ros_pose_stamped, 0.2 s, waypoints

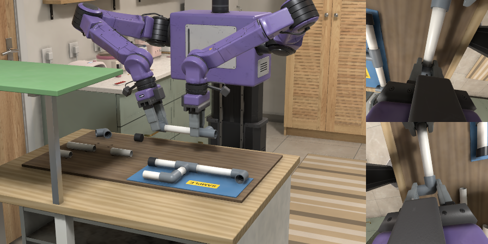R 426 -35 88, -3 33 -94, 100 8 0, 46. L 426 101 83, 0 0 -100, -100 -8 0, 27. Base. Camera 1968 907 595, -84 -47 -27, -48 88 -1
right_pose: {position: {x: 0.4265, y: -0.0350, z: 0.0877}, orientation: {x: -0.668, y: -0.725, z: -0.113, w: 0.123}}
right_gripper: {position: 0.0463}
left_pose: {position: {x: 0.4257, y: 0.1009, z: 0.0834}, orientation: {x: 0.733, y: -0.680, z: 0.000, w: 0.001}}
left_gripper: {position: 0.0268}
base: {forward: 0.0000, left: 0.0000, turn_left: 0.000}

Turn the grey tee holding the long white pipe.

right_pose: {position: {x: 0.4260, y: -0.0344, z: 0.0876}, orientation: {x: -0.668, y: -0.724, z: -0.114, w: 0.127}}
right_gripper: {position: 0.0683}
left_pose: {position: {x: 0.4256, y: 0.0993, z: 0.0843}, orientation: {x: 0.734, y: -0.679, z: 0.002, w: 0.004}}
left_gripper: {position: 0.0000}
